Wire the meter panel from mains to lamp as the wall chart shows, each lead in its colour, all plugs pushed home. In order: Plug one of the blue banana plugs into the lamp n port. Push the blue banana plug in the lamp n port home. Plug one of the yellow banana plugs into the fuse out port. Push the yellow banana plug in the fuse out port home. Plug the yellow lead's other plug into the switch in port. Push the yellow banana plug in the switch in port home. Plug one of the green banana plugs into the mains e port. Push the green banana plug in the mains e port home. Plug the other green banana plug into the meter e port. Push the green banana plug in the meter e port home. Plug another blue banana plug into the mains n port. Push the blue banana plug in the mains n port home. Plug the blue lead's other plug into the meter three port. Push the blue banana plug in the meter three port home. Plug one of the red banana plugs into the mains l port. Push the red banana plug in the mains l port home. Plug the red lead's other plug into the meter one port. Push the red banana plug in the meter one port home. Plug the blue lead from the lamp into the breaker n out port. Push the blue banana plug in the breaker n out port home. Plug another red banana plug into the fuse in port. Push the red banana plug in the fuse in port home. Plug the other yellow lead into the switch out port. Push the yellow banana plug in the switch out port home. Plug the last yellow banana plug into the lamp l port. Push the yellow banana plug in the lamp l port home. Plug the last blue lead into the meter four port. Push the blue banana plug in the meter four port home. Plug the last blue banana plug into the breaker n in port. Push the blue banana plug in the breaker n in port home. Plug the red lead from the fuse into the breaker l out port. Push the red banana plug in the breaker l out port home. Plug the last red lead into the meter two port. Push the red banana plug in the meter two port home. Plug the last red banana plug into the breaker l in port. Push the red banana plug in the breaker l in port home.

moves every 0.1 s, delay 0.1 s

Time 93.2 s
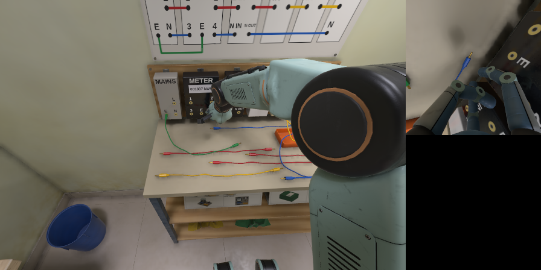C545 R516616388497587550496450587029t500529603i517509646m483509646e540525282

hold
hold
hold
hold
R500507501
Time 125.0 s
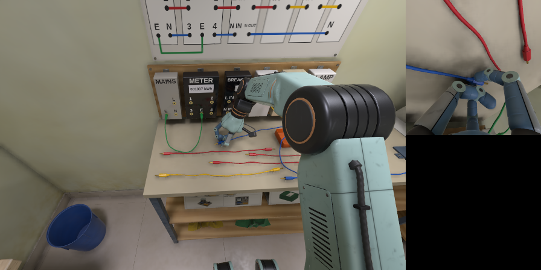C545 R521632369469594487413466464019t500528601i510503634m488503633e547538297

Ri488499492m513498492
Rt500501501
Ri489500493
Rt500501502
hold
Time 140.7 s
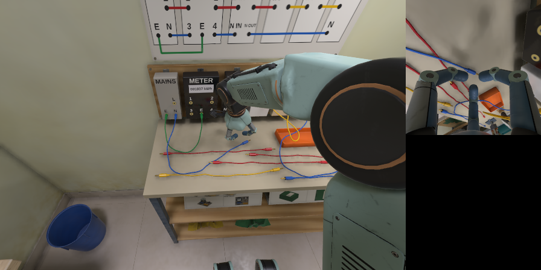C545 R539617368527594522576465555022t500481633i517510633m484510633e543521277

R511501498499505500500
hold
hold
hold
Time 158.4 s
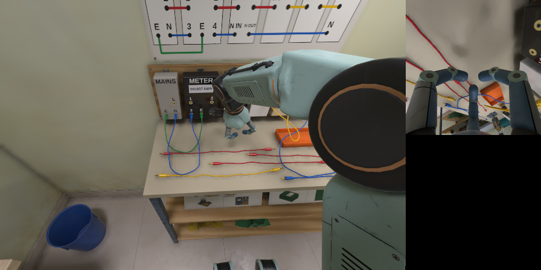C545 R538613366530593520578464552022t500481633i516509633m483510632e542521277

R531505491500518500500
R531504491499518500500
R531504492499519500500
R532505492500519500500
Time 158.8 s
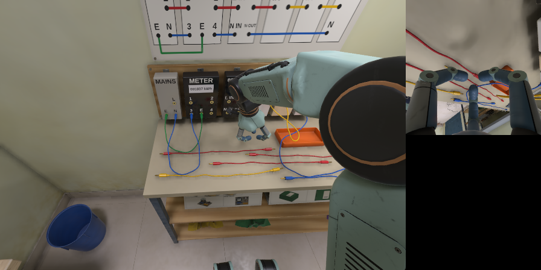C545 R554616362534593509590464524022t500481633i516509633m483510632e546521278

R530505492500518501500
R523503493499514500500
R516502496499509500500
R508501498500505500500
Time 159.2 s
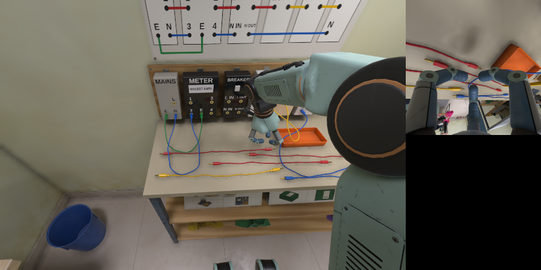C545 R564617359535594501594465506022t500481633i516509633m483510632e548522279

hold
hold
hold
Rt500509506
Rt500513502
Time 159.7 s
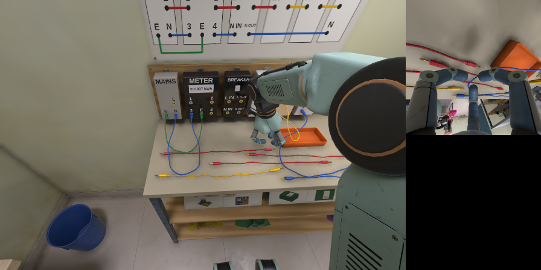C545 R565617358535594500594465503022t500481633i516509633m483510632e549522279

Rt500520491
Rt500522487
Rt500520485
Rt500518483
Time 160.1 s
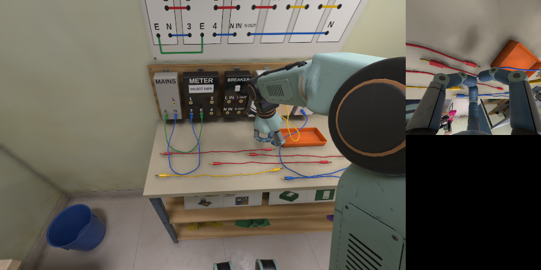C545 R565617358535594500594465503013t500506626i516509633m483510632e549522279

Rt500516482
Rt500514483
hold
hold
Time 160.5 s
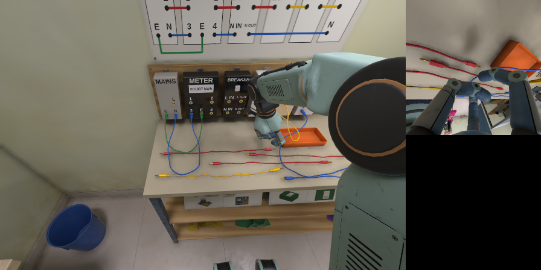C545 R565617358535594500594465503027t500526605i516509633m483510632e549522279

R500507500
R500516500500499500500
R500523501
R500526501501499500500t500500501
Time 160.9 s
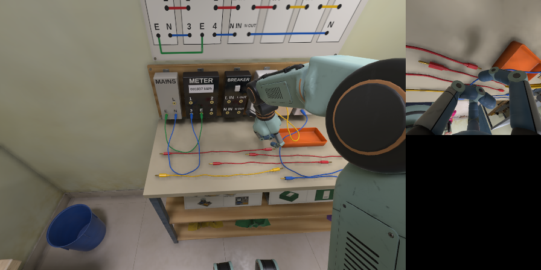C545 R565622358535594501594465504028t500528601i516509633m483510632e549524282

R501523500
R500516500
R500511500
R500506500t500500498
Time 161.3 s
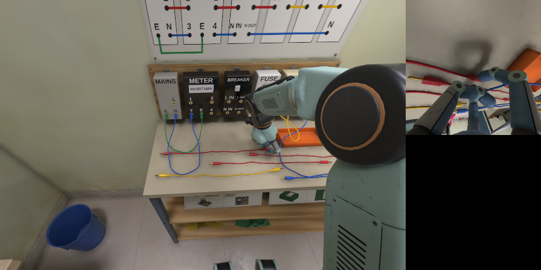C545 R565631359535594502594465504028t500528603i516509633m483510632e548526284

hold
hold
hold
Ri492496502m507496502
Rt500500501i488493492m512493493
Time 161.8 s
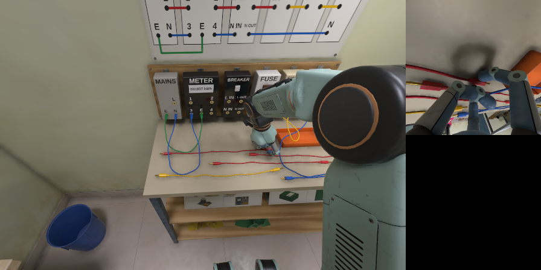C545 R566632359535594502594465504028t500528600i516509633m484510633e548526285

Rt500500502i487493490m513493490
Ri487493489m513493489
Ri486496489m514496489
Ri485499489m515498489
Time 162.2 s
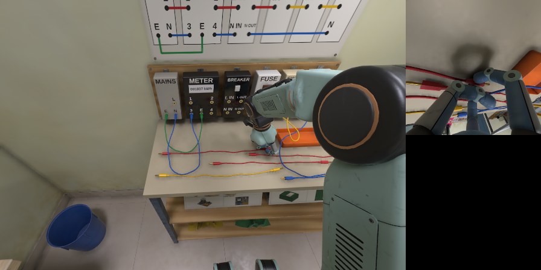C545 R566632359535594502594465504019t500528602i511502630m488503630e548526285

Rt500500498i484501489m515500489
hold
hold
hold
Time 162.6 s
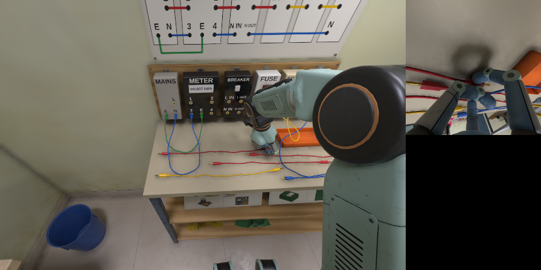C545 R566632359535594502594465504018t500528601i510502629m488503629e548526285

R500489500
R503478500500499500500
R514472498500496501500
R528471496500494501500
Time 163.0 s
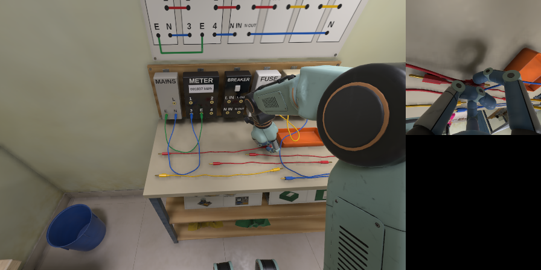C545 R566627359535594502594465505018t500528600i510502629m488503629e549524282

R541478495500492500500
R549488494500490500500
R553493494500488500500
R553493494499488500500
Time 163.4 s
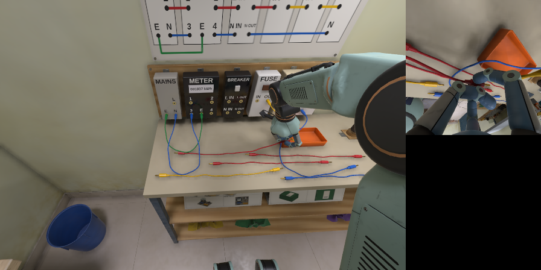C545 R586617356533594507592466519018t500528601i510502629m488503629e555519274

R554492494499489500500
R552492494500489500500
R546492494500486500500
R533492496500484501500
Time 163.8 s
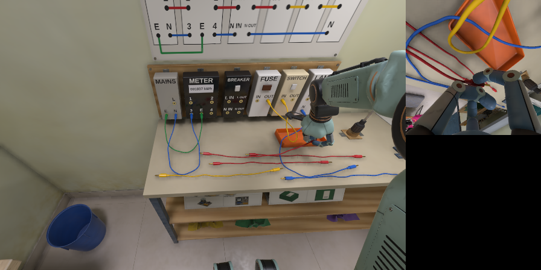C545 R606615354531594511589467533018t500528600i510502629m488503629e560519273

R502492501500484501500
R471493505500485500500
R453494506500486499500
R447495507500488500500
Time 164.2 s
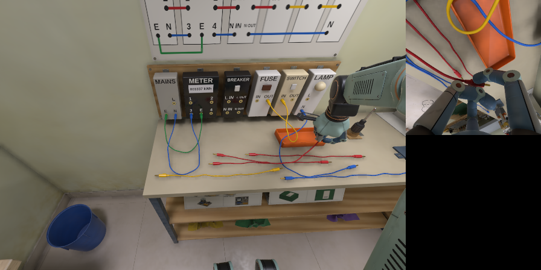C545 R608611354526595518579468553018t500528600i510502629m488503629e561517270

R447496507499489501500
R447496507499488501500
R447497507499488501500
R446496507500489501500
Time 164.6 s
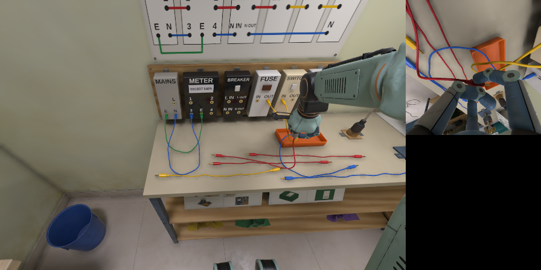C545 R582609358522595522566468568018t500528600i510502629m488504629e554514265

R446496507500489501500
R447496507499488501500
R448496508499488501500
R448497508499489502500
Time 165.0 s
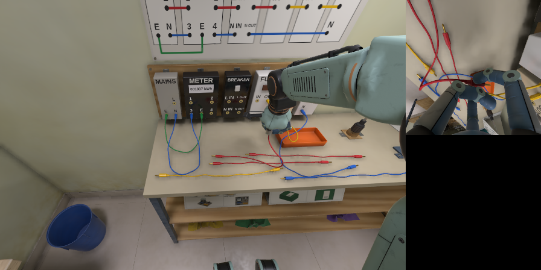C545 R561607361519595525554469578018t500528600i510502629m488504629e551514265

R447496507499489502500
R447496507500488501500
R448496507500488501500
R448496508499489501500
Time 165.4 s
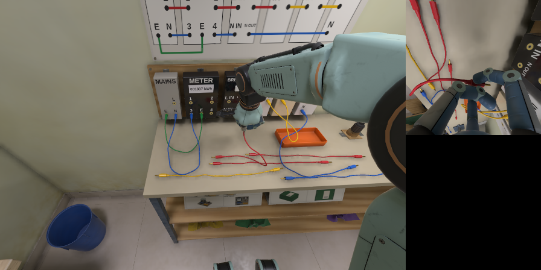C545 R537606364513595527540470587018t500528601i510502629m488504629e546516268

R448496508499489501500
R448497508500488501500
R448496507500488501500
R447496507499488501500
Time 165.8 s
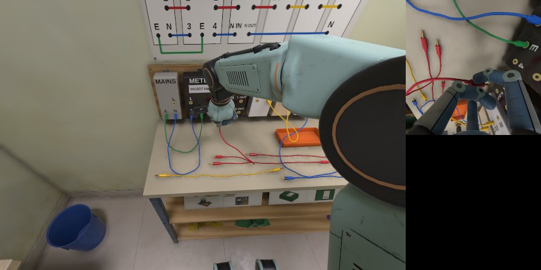C545 R514604368508596528524471593018t500528600i510502629m488504629e540519273

R447496508499488501500
R447496508500489501500
R448496508500489501500
R449496510500489501500
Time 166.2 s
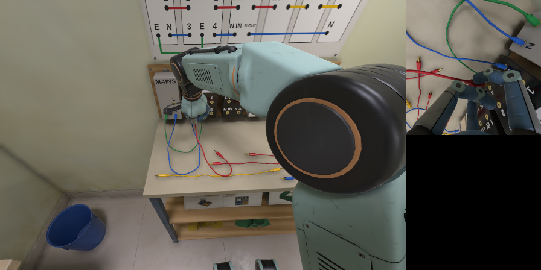C545 R490602371503596527508473596018t500528601i510502629m488504629e531525280

R459498518500491500500
R473499525500494500500
R486499524500497501500
R496500517
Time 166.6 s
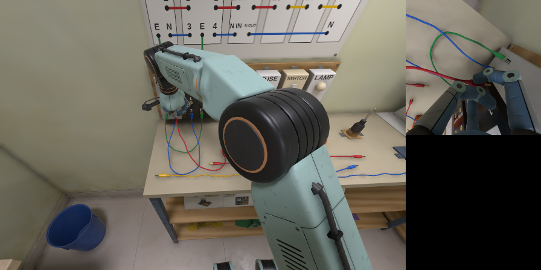C545 R472601378499596527495473596018t500528600i510502629m488504629e520538289

R500500509
hold
hold
hold
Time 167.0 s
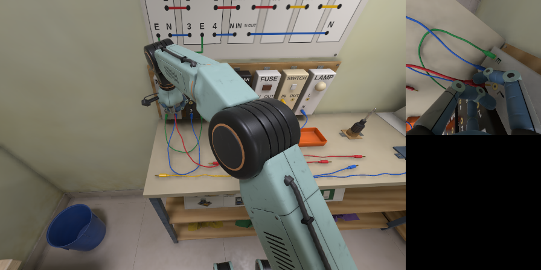C545 R471601383498596527494473596018t500528600i510502629m488504629e517543293

hold
hold
hold
hold
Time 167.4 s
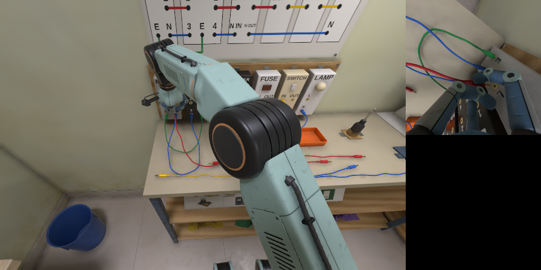C545 R471601383498596527495473596018t500528601i510502629m488504629e518543292

R499500500
R498501502499505500500
R498501504499509500500
R498501504499507500500
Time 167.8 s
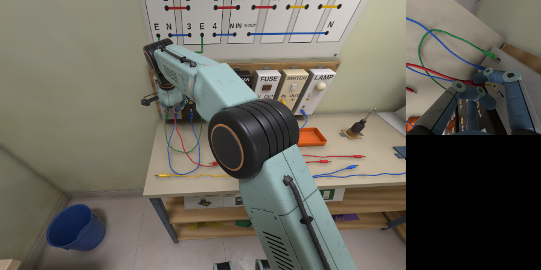C545 R470601384499596526498474596018t500528600i510502629m488504629e517544293

R499501504
R500501504
R500500504
R500499504
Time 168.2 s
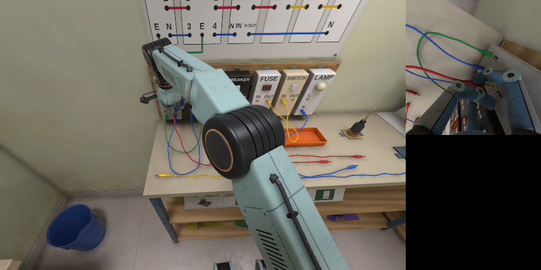C545 R470601385501597526504474597018t500528601i510502629m488504629e515549296

R500500503
R499501504
R499500505501500500500
R499499506506498500500
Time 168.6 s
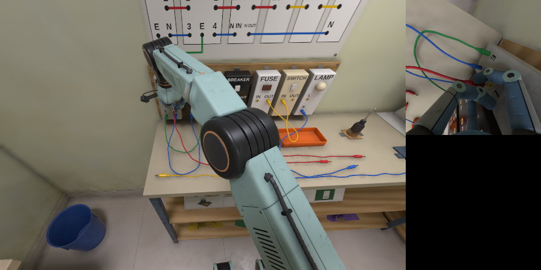C545 R470601387501597526504474597018t500528600i510502629m488504629e514551297

R499500507510497500500
R499499508511497500500
R499499508509497500500
R500499503505498500500
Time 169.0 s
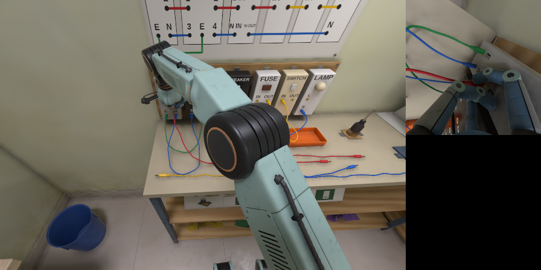C545 R469601390500593537500463593018t500528600i510501628m488502628e516545294

R500499499t500500502
R500499499501500500500
R500499499t500500499
hold
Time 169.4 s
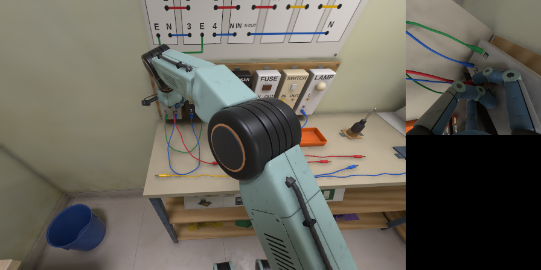C545 R470601390499591541499459591017t500528602i510501628m488502628e517542291

hold
hold
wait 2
Rt500500502i512507506m489506504
Ri512510508m488511508
